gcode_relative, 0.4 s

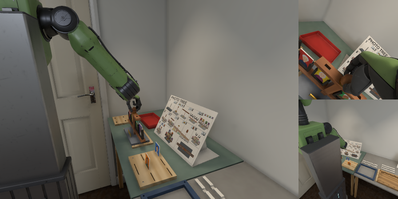R 341 -447 200, -11 -2 -99, 22 -98 0, 19, tips 12 28 124, 24 63 125, 6 63 125, -10 40 60. Base. Camera -659 -306 558, 93 -23 -28, -25 -97 -3

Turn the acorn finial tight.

G91 G1 X-0.6 Y0.4 Z-0.1 A0.6 B-2.6 C-8.9 S4.1
M100 (thumb) 0.5 3.1 -2.0
M100 (index) 0.1 -2.3 0.1
M100 (middle) 0.1 -2.1 -0.1
M100 (ring) 0.0 1.4 -3.8
